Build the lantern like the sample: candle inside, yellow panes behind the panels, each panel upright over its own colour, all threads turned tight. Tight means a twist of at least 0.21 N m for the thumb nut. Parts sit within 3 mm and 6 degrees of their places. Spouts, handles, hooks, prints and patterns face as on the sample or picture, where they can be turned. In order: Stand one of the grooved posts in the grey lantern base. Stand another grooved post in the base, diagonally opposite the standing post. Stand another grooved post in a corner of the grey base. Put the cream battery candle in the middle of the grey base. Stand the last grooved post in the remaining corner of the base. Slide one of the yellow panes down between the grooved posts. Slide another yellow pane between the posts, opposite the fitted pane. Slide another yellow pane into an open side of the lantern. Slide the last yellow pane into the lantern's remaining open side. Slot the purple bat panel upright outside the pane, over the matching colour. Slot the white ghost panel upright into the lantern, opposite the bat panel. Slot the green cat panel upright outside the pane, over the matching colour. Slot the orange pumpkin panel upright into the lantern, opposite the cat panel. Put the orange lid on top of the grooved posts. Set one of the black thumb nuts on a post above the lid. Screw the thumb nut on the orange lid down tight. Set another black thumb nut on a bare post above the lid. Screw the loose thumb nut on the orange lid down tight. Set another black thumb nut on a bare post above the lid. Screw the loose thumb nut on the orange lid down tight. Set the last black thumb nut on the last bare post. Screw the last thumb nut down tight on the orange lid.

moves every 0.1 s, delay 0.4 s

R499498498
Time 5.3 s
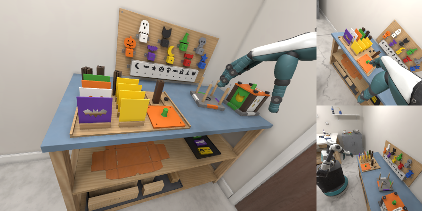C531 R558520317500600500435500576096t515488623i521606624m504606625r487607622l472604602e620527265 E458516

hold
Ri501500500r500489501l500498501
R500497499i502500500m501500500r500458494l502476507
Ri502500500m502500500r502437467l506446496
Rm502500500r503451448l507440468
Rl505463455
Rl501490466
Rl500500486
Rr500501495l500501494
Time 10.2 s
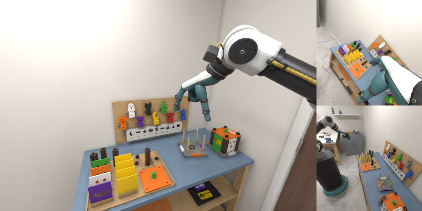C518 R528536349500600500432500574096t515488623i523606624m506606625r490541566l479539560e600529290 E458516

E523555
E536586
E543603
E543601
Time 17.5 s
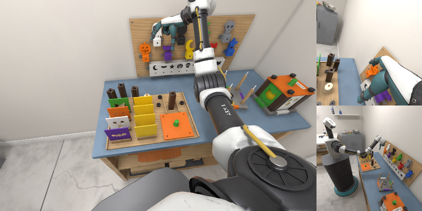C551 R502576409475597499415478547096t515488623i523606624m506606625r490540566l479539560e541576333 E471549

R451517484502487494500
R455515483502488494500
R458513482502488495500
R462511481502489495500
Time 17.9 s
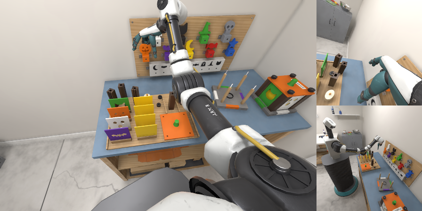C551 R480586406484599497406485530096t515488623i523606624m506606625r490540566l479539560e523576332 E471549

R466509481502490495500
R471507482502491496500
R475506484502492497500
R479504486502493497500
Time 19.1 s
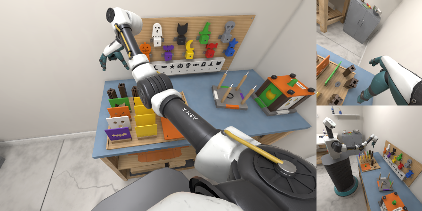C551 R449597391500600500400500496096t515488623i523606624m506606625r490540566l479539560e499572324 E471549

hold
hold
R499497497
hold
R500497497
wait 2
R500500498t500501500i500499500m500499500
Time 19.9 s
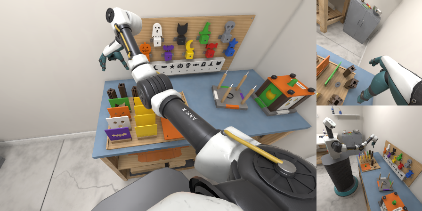C551 R448597390500600500400500496096t515488623i523606624m506606625r490540566l479539560e499572324 E471549

R500507498t500512501i500485501m500488500
R499517498
R499527498t500514501i501487500m500488500
R499532498t500511500i501489500m500488500
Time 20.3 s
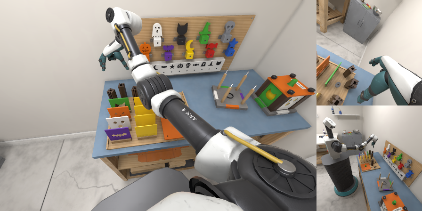C551 R449597390500600500400500496096t515488623i523605624m506606625r490540566l479539560e499573324 E471549

R500530498t500512500i500489500m500488500
R500523498t500505500i500495500m500489500
R500516499t500504500i500497500m500495500
R500512499t500504500m500497500
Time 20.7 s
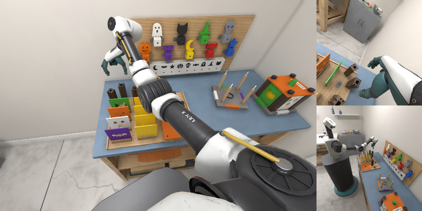C551 R448607390500600500400500496069t515504625i524587625m506590625r490540566l479539560e500578323 E471549

R500507499
R500504498i500498500m500497500
R500502498t500507499i499495499m500495499r500500498l500501498
R500501498t500501500i499500500m501500500r500499500l501500500
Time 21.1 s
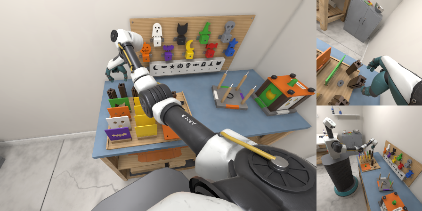C551 R448616390500600500400500496053t515512624i524580625m506580625r490540566l479539560e500581322 E471549

Rt500499500i500502500m500502500
Rr500500501l500500501
hold
hold
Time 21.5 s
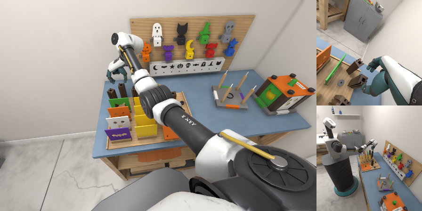C551 R448618390500600500400500496044t515517624i523577625m506577625r490540565l479539559e501582321 E471549

R500506499500500499500t500505500i500495500m500495500
R501514499
R501518499t500505500i500495500m500495500
R501518499t500504500i500495500m500495500
R500516499t500504500i500495500m500495500
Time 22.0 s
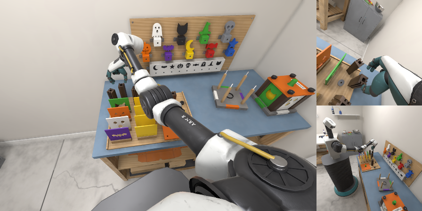C551 R449618390500600500400500496050t515515624i524579625m506579625r490540566l479539560e501581321 E471549

R500513498t500504500i500496500m500495500
R500507498t500504500i500496500m500495500
Rt500504500i500496500m500495500
Rt500499500i500495500m501500500
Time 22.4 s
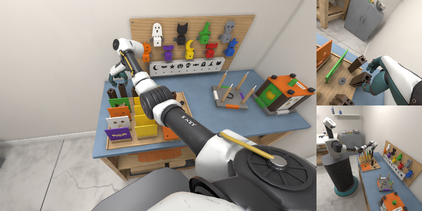C551 R449626390501600500400501496036t515521624i524572625m506572625r490540566l478539560e501583321 E471549

Rt500504499i500499500m500498499
Rt501513497i499497499m500495498r500500498l500500498
Rt502520495i499494498m499491497r500500497l501500497
Rt502521494i499491497m500490496r500500497
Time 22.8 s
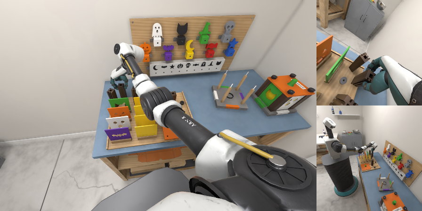C551 R449629390501600500400501496029t515523625i524568625m506567626r490540566l478539560e501583321 E471549

Ri499490497m500489496r500500497l501501497
Rt501519495r500500497
Rr500500497l500500498
R500496498r500500497l500500498
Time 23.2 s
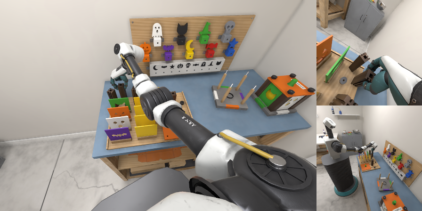C551 R449629390501600500400501496027t515525624i523568625m506567625r490540564l479539558e501583321 E471549

R500488498
R500477498r500501497l500501498
R499463499
R499454498
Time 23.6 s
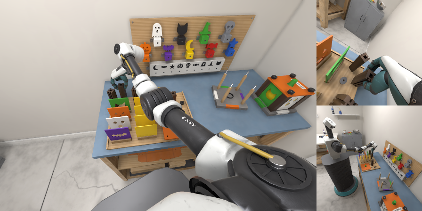C551 R449629390501600500400501496027t515525624i524567625m507567625r490540560l479540555e501583321 E471549

R500447498r499501499l500501498
R500446498500499500500
R500448498
R500453498r500502499
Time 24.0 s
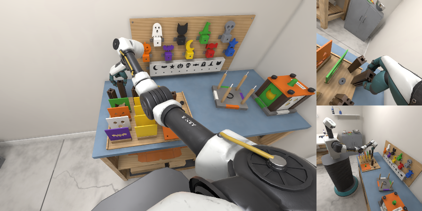C551 R449619391500600500400500496027t515525624i524567625m507567625r491541557l479541552e500580322 E471549

R500463498
R500473498
R500486498
hold
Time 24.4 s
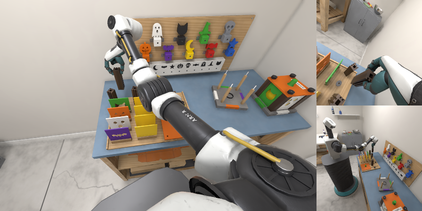C551 R449598390500600500400500495027t515525624i524567625m507567625r490542557l478542551e499571324 E471549

hold
hold
hold
B499497497
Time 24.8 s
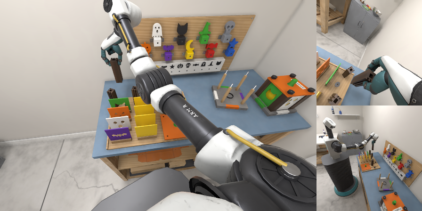C551 R449589391500600500400500495027t515525624i524567625m507567625r490543556l478542551e499567325 E471549

B496488489
B493477478
B490470472
B490471472
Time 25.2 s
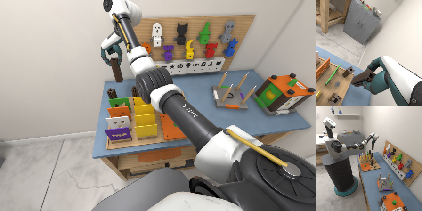C551 R449589391501600500400501495027t515525624i524567625m507567625r490543556l478542551e499567325 E471549

B493479480
hold
hold
hold
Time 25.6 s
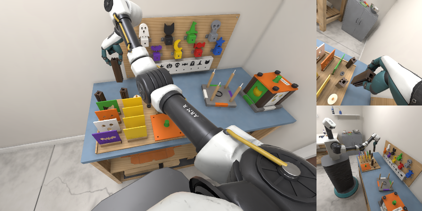C551 R450589390500600500400500495027t515525624i524567625m507567625r490543556l478542551e499567325 E471549

hold
hold
hold
R503498499
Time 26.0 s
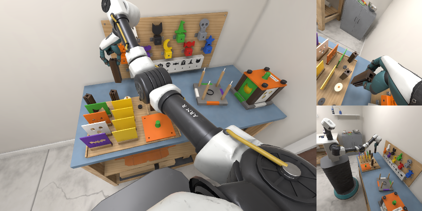C551 R448589390501600500400501495027t515525624i524567625m507567625r490543556l478542551e498566325 E471549

hold
hold
hold
R500496498
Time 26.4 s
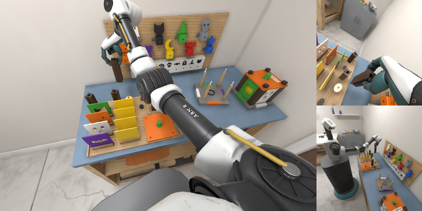C551 R449589391500600500400500495027t515525624i524567625m507567625r490543556l478542551e498567325 E471549

R502488499
R505479499500502500500
R518477502500507500500
R533482506500512500500
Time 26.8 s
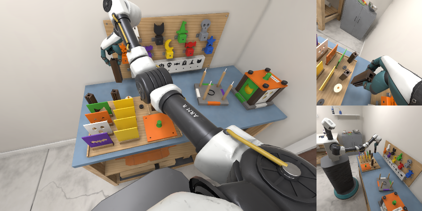C551 R449589390501600500400501495027t515525624i524567625m507567625r490543556l478542551e499567325 E471549

R546490510500516500500
R551495511500518500500
R552498510500519500500
R550498510500519500500
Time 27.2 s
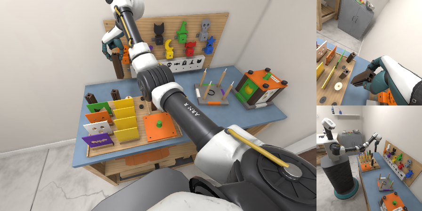C551 R456581392500600500400500504027t515525624i524567625m507567625r490543556l478542551e502567327 E471549

R550497510500518500500
R550497510500518499500
R551498511500519499500
R551498511500519500500
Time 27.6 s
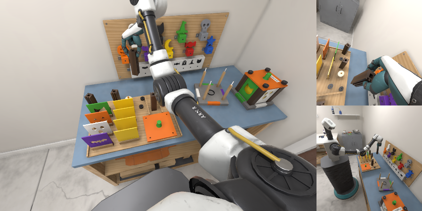C551 R477581397500600500405500531027t515525624i524567625m507567625r490543556l478542551e515577329 E471549

R552497511500519500500
R552497511500519500500
R551497511500518500500
R551497511500518500500
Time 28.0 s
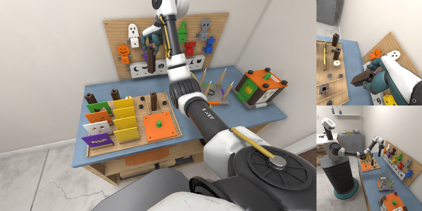C551 R499580402500600500417500555027t515525624i524567625m507567625r490543556l478542551e529582331 E471549

R551497510500518499500
R551497510501519499500
R552497511501519500500
R552497511501519500500
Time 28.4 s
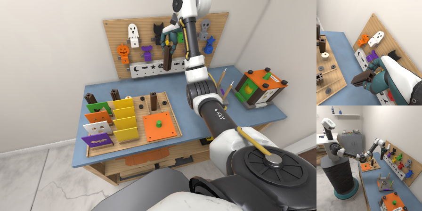C551 R520580408500600499434500575027t515525624i524567625m507567625r490543556l478542551e544582331 E471549

R551497511500519500500
R551497510500519500500
R551497510501519500500
R550497510501518499500
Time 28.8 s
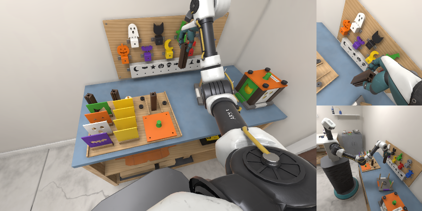C551 R542580413500600500457500590027t515525624i524567625m507567625r490543556l478542551e556581330 E471549

R546500510501517499500
R540503508501515500500
R524511504500509500500
R509514500
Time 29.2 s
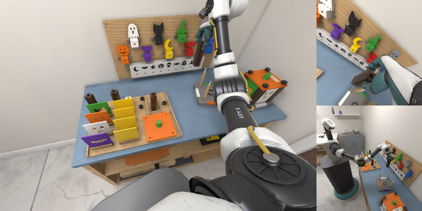C551 R564579418499600500483500599027t515525624i524567625m507567625r490543556l478542551e564576329 E471549

R500511498
R499503498501500499500
R499498498
hold
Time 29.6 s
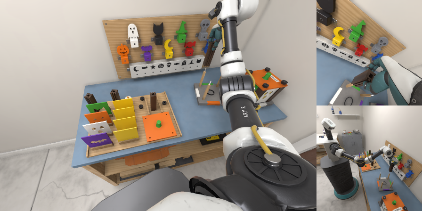C551 R575584421499600500497500600027t515525624i524567625m507567625r490543556l478542551e567576328 E471549

hold
hold
Rl501499502
hold
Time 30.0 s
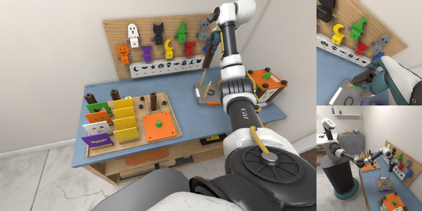C551 R575585421500600501497499600027t515525624i524567625m507567625r490543556l478542551e568577328 E471549

Rl501499502
Rl501499501
Rl501499501
Rl501499501
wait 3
R501497498500501500500
R503496498499501499500
R503496498499501499500
R502497498
R501498498500501500500
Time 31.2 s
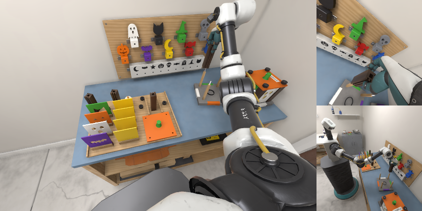C551 R575585421500600501497499600027t515525624i524567625m507567625r490543556l479539553e567577328 E471549

hold
hold
hold
hold
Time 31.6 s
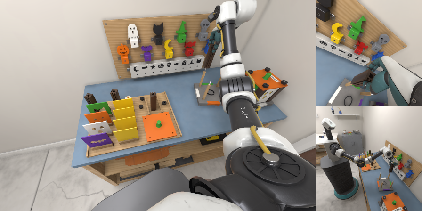C551 R576585421501600500499500600027t515525624i524567625m507567625r490543556l479539553e567576328 E471549

R498502498
R498508498
R499513498500500499500
R500514498
R500513498
R500510498
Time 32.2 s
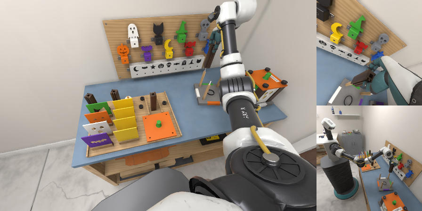C551 R576586421501600500499500600027t515525624i524567625m507567625r490543556l479539553e567577328 E471549

R499508498
R499505498
R499503498
R500500498
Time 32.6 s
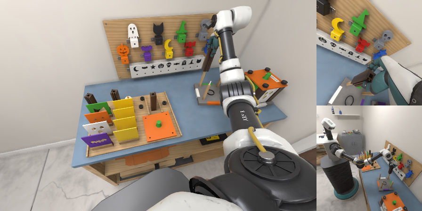C551 R576592421502600500499500600027t515525624i524567625m507567625r490543556l479539553e569580326 E471549

hold
hold
R500507498
R500519498
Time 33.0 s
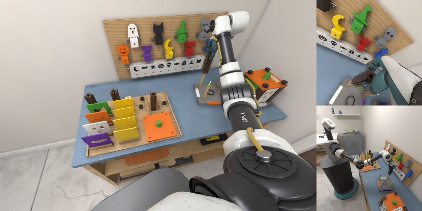C551 R576595421502600500499500600027t515525624i524567625m507567625r490543556l479539553e569582325 E471549

R500531498
R500537498
R499540498500500501500
R499539498
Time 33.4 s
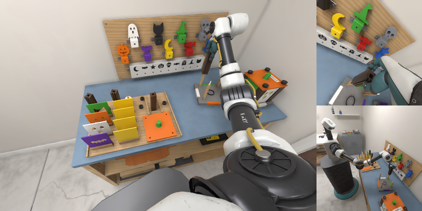C551 R576599421502600500499500600027t515525624i524567625m507567625r490543556l479539553e570583324 E471549

R499533498
R500526498
R499516498
R499509498
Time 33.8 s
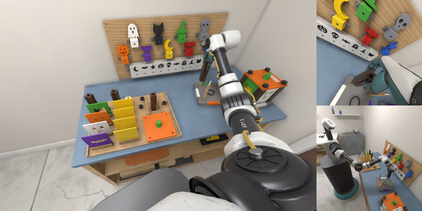C551 R576616421501600500499500600027t515525624i524567625m507567625r490543556l479539553e572590320 E471549

R499503498
hold
hold
hold
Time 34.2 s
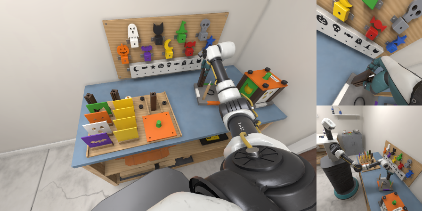C551 R576624421501600500499500600027t515525624i524567625m507567625r490543556l479539553e571592318 E471549

Rt501510498i499495499m500495498l500499501
Rt500501500i500499500m500499500l500500501
Rt500498500i500502500m500502500l500501500
Rt500496500i500504500m500504500l500501500
Rt500490500i500511500m500511500r500499502l500500501
Ri500510500m500511500r500498506l501499504
Rt500494500m499507500r500499504l501499504
Rr500497504l500500503
